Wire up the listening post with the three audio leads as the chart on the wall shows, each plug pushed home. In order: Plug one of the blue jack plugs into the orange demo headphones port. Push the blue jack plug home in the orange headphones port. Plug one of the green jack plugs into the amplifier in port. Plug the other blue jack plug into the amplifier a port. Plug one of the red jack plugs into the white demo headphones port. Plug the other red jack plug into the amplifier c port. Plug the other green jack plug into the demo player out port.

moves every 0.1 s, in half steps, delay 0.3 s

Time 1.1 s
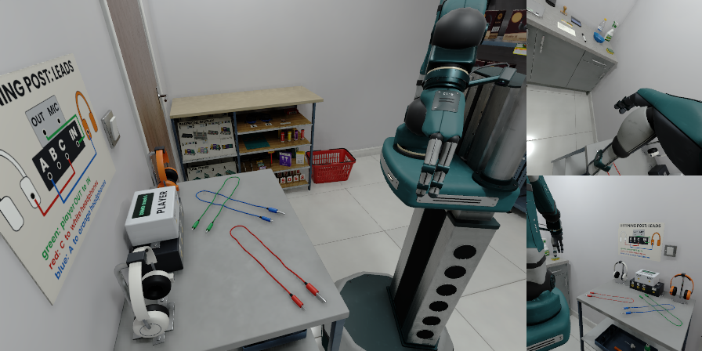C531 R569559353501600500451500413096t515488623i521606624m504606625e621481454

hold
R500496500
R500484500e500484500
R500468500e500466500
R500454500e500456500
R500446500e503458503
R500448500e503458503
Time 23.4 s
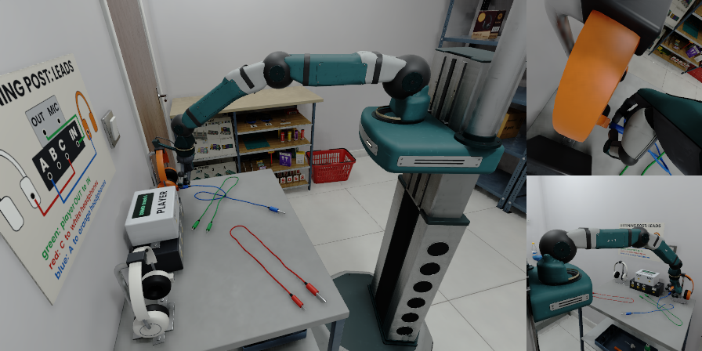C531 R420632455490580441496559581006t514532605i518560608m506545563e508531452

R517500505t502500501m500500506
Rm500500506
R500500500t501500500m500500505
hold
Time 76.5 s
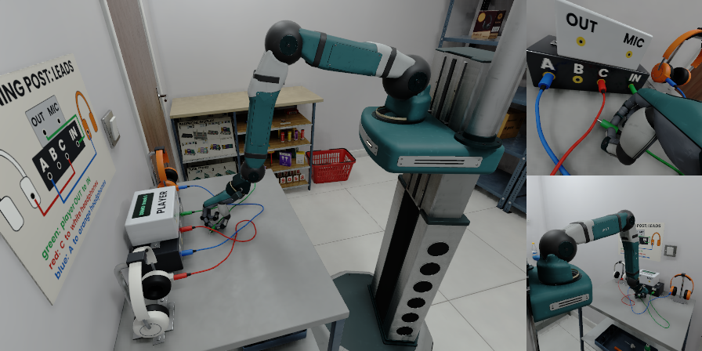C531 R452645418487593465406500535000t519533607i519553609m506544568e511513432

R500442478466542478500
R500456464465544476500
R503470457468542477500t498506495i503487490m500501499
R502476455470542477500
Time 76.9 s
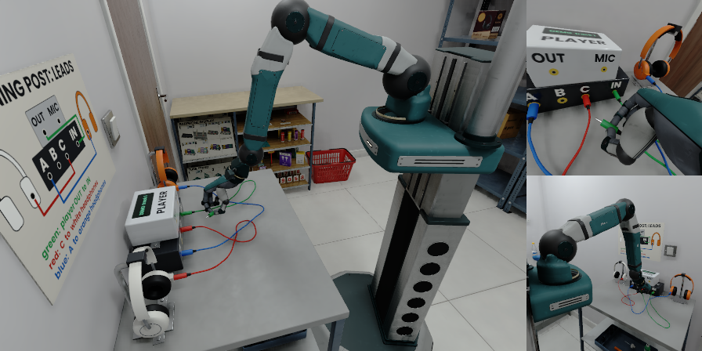C531 R453632420487588454417516553000t519533607i519553609m506544565e515502434

R500480455473542476500
R498482456476540478500
R495484458480538481500
R489486463483536483500
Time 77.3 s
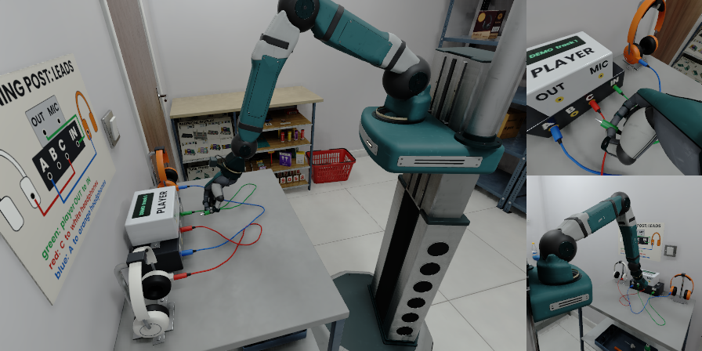C531 R453626411483578439442542569001t519533607i519553609m506545563e519496430

R480490467487530484500
R469494473492522487500
R464498482495514493500
R467500488497510496500
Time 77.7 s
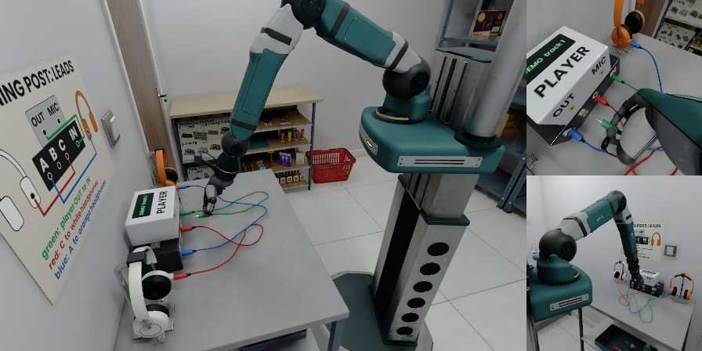C531 R451622403476571434468559575001t519533607i519553609m506545563e520494426

R477500494
R489500498500502498500
hold
hold
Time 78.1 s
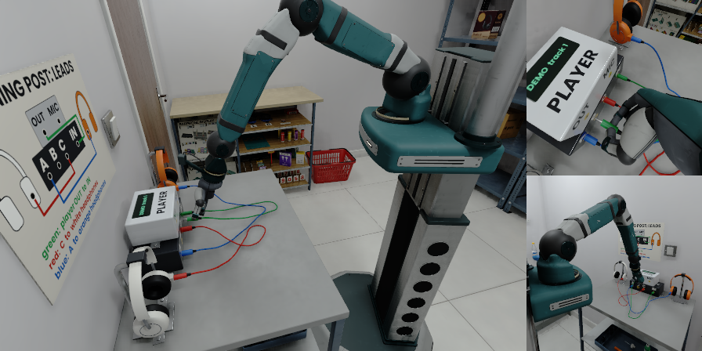C531 R444622399473570434479563575001t519533607i519553609m506545563e519497424

R497500496
R493500493
R491500494
R489500496
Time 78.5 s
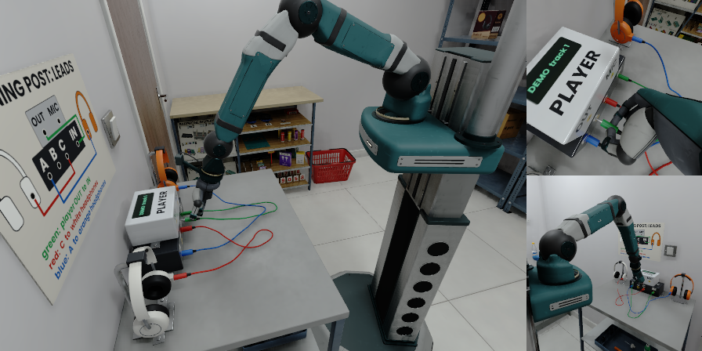C531 R443622399474570434480563575001t519533607i519553609m506545563e519498424

R487500498
R487500498
hold
hold
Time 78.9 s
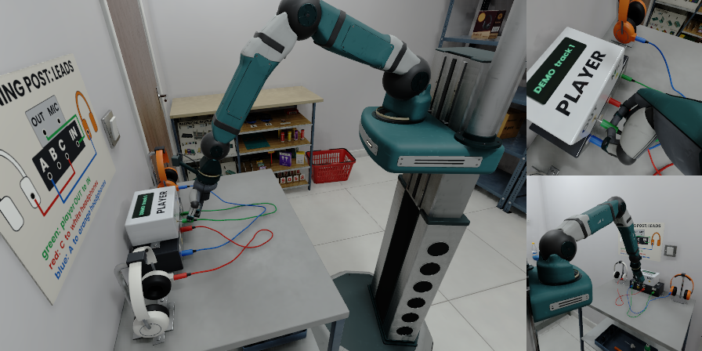C531 R441622397474570434480563575001t519533607i519553609m506545563e518499423

R496500499
hold
Rt499507494i504484487
R494496499502498498500t499508494i504483487
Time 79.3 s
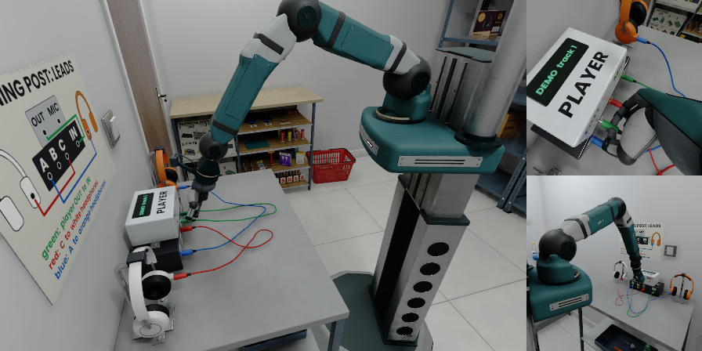C531 R441622397474570434480563575001t518533607i519553609m506545563e518500423

R492492499503498493500
R490492500502500489500t499509493
R487494498502504487500
R485496497502506487500
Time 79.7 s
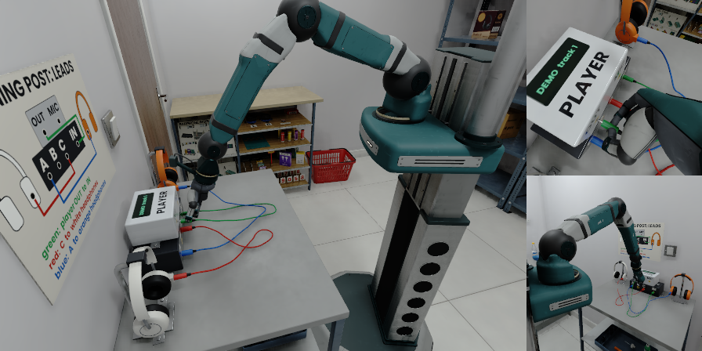C531 R440622397475571434480563575001t518533607i519553609m506545563e518500423

R487496496500506488500
R487496496500508490500
R485498497501510492500
R481498495499508494500
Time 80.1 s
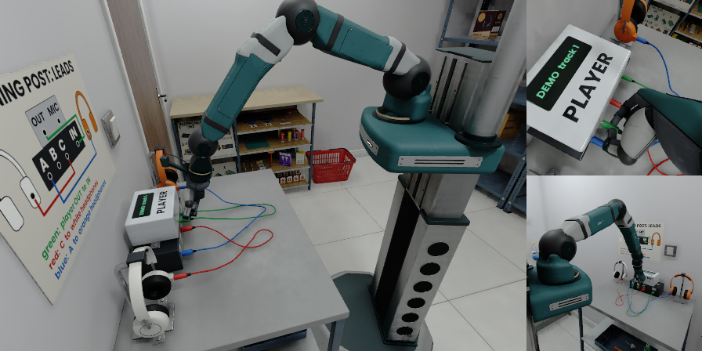C531 R439621397480574436488563576001t517533607i519553609m506545563e517502423

R481498495499508494500
R479498496
R481500495
R483498497t503508494
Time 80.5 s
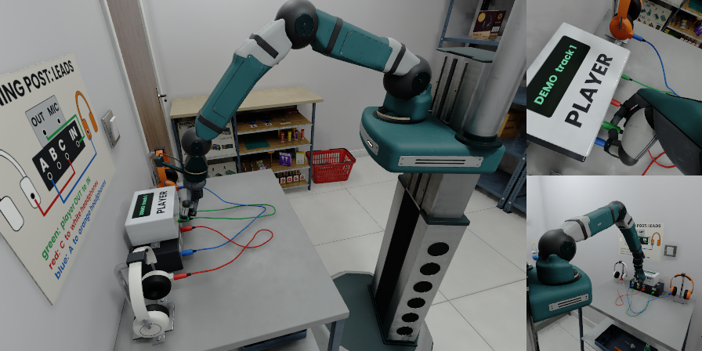C531 R438621397480575437496564577000t514534607i519553609m506545563e516504422

hold
Rt505509493i504484488
hold
Rt504508496i503487491
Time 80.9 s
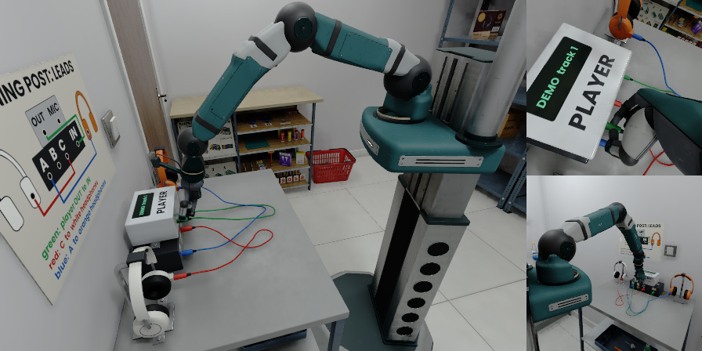C531 R437621397481575437498564577000t514534606i519554609m506545563e515505422

R491498497t501502499i501495498
R496498501500500500500t500499500i500501500
R498500500t500496500i500503500
R500498502t500494500i499505499
R510486510500502500500t501484500i498519498m500499505
R525472524500504500500t500484502i497522498m500500506
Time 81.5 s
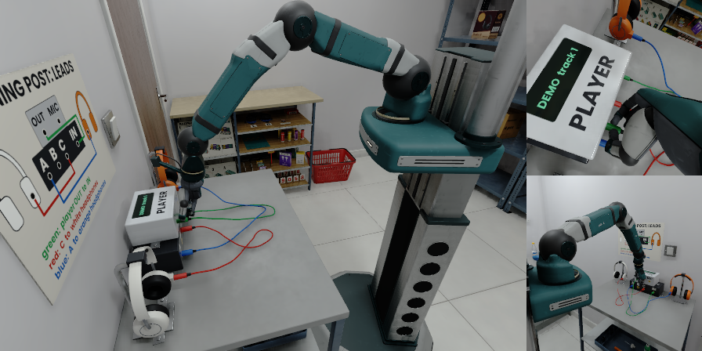C531 R437621397480575437498564577001t513533607i519555610m506545563e516504422

R553464537499504504500t502490501i498517499m500500506
R581466545499504508500t502496499m500500506
R603476545496506513500t502500499i500501500m500499505
R613490543495508519500
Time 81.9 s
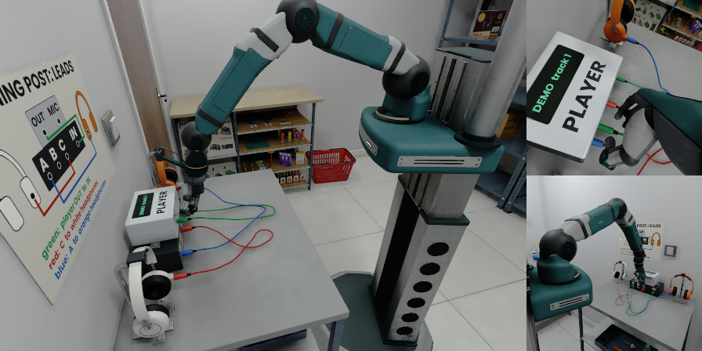C531 R440617400479575437499564577026t514518608i516574608m506544568e517500423

R613498543494508523500m500500502
R607500542494506525500
R587500535496506523500
R561500526497506517500
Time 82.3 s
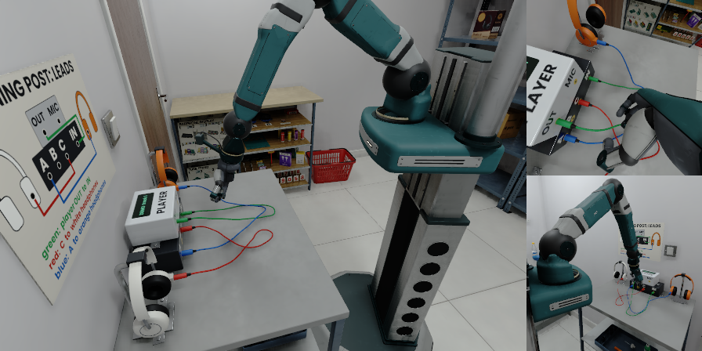C531 R461613409467570436495566575029t516517607i516577608m506543573e527484428

R531500513
hold
R500500500500500500500
hold
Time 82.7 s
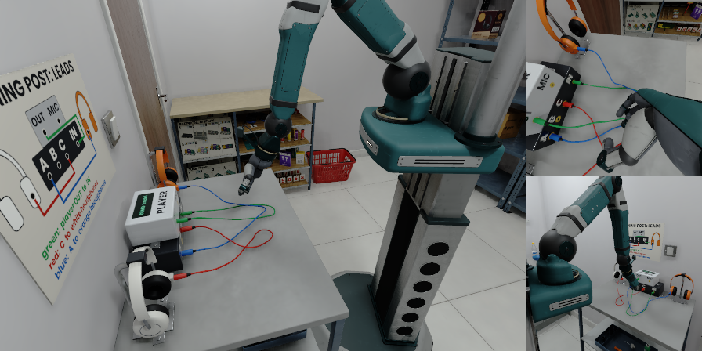C531 R477612416454562436488567573029t516517607i516577608m506544574e532478431

hold
hold
hold
hold
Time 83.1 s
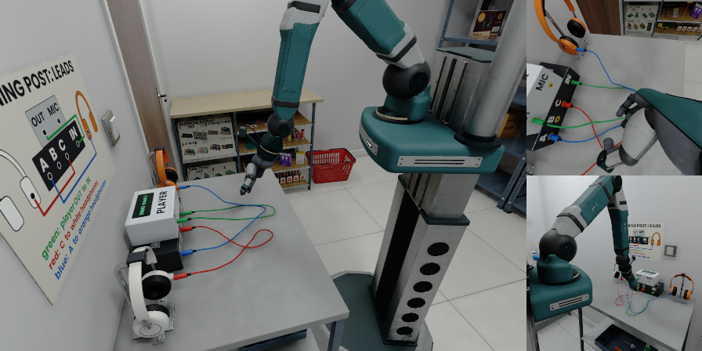C531 R477612416454562436488567573029t516517607i516577608m506544574e533477431

hold
hold
hold
hold
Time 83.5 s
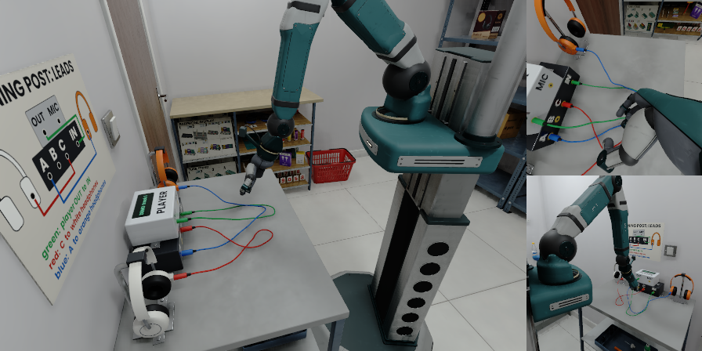C531 R477612416454562436488567573029t516517607i516577608m506544574e533477431

done
